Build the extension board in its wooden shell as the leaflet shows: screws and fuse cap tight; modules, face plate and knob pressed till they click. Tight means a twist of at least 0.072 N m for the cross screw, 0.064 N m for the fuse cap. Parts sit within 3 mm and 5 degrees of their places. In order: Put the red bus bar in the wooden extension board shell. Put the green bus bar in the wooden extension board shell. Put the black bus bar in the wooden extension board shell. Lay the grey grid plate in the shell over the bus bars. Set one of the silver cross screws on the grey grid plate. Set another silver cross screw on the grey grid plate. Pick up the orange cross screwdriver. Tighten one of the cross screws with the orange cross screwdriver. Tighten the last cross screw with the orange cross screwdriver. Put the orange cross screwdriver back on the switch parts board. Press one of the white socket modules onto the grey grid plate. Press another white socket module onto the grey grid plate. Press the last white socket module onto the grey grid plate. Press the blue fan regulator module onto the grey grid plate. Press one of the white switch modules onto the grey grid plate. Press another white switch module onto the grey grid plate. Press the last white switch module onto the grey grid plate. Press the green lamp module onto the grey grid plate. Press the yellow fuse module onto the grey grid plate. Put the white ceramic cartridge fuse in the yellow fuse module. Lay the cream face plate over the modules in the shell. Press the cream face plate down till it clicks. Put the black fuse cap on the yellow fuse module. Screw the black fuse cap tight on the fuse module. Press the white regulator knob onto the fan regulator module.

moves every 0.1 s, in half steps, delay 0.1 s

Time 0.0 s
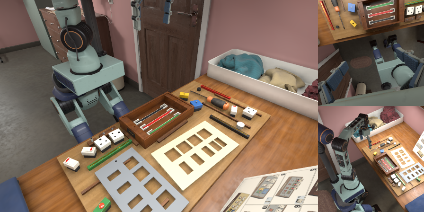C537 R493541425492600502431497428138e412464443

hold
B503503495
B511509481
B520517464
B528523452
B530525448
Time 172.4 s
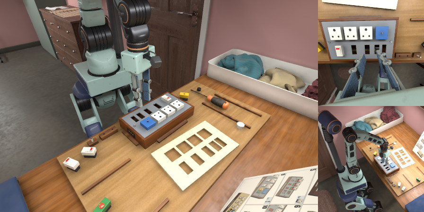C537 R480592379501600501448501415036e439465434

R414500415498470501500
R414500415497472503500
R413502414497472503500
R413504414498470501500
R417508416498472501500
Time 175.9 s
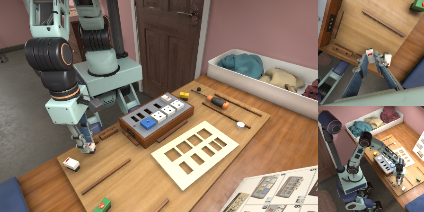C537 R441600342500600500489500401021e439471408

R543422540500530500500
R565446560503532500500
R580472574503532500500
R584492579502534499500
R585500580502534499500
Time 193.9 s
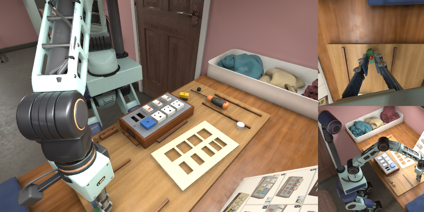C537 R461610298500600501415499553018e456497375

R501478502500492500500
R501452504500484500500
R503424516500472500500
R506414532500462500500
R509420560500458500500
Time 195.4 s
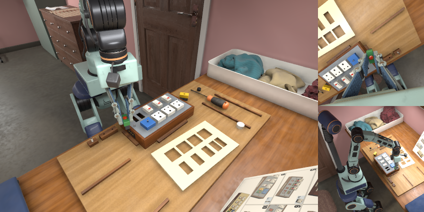C537 R471587355500600499410500457018e443467422

R513534575503466500500
R507538543503474500500
R504532520500484500500
R502520506500492500500
hold
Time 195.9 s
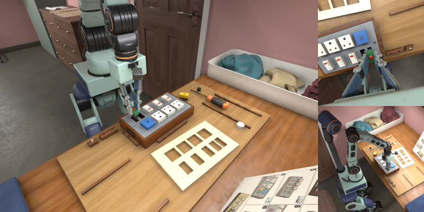C537 R475596372500600500426500433018e441465428

hold
hold
R499504498
R500512497
R502516499
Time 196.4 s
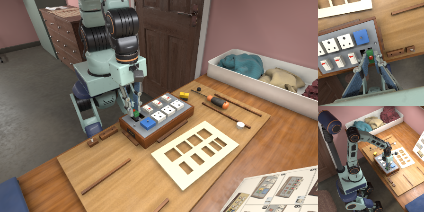C537 R475597372500600500427500432018e442466427

R500516500
R500510500
R500504500
hold
hold
R500512500
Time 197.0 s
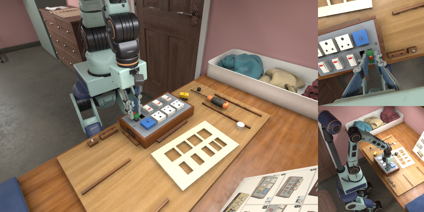C537 R475599372500600500426500432018e443466425

R500522500
R500522500
R500518500
R500518500
R500518500
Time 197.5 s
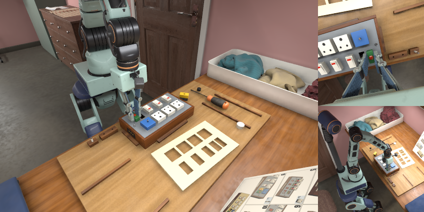C537 R475602372500600500426500432018e444467423

hold
R500516500
R500510500
R500502500
hold
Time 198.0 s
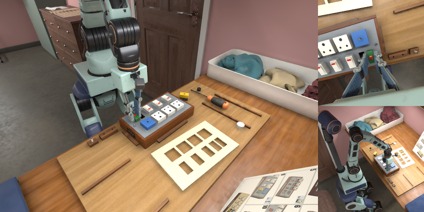C537 R475602372499600500426500432018e444467423

R500500500
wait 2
R500500500499500498510
R500500500500500497507
hold
R500500500500500500500
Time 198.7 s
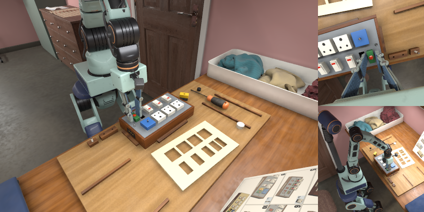C537 R475602372500600501426500432025e444467423

hold
hold
hold
R500480500
R504458505500502500500
R525452524500516500500
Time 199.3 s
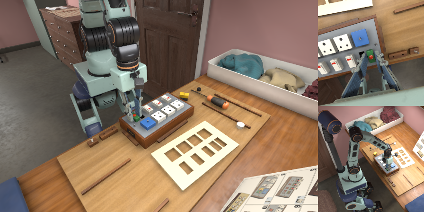C537 R475599372500600500426500432025e442466427

R550460544500530500529
R571476561500538500500
R579492570500542500500
R583500574500542500500
R585500575502544499500
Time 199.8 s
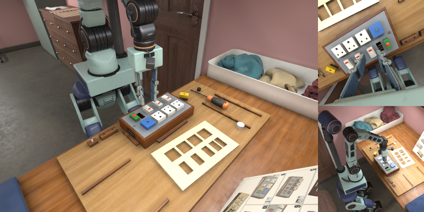C537 R489591385500600499411499455043e441465433

R584500573502544499500
R584502573502544499500
R585502575502544499500
R581506573502544499500
R572518565500540497500
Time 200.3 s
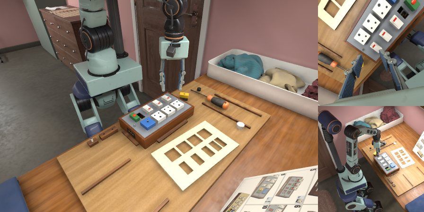C537 R513591405499600499400499495054e449466432

R559528552500534497500
R537530532503524497500
R519528513503516497500
R504518502502508499500
R500506500
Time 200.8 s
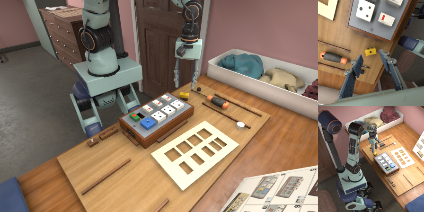C537 R526598417499600500403499523054e461469429

hold
hold
R500510500
R500522500
R500532500
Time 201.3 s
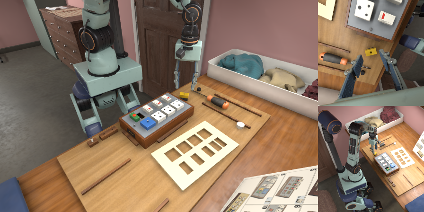C537 R526600418499600500403499524054e463470428

R502534499
R500528500
R500518500
hold
hold
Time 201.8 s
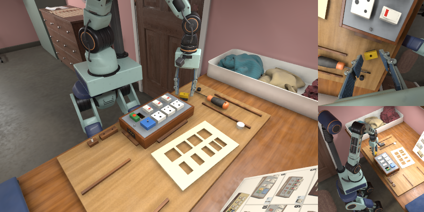C537 R526607417499600500403499524054e467472426

R500500500499500498460
R500500500500500500460
R500500500500500500460
R500500500500500500460
R498502501500500500490
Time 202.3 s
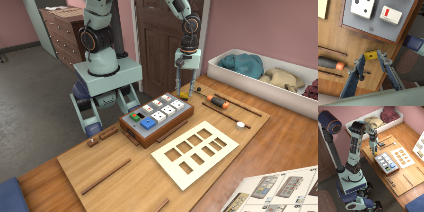C537 R526607417500600500403500524040e467472426

R500502500500500500490
R500500500500500500490
hold
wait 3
R500478500500502500500
R497452500502506499500
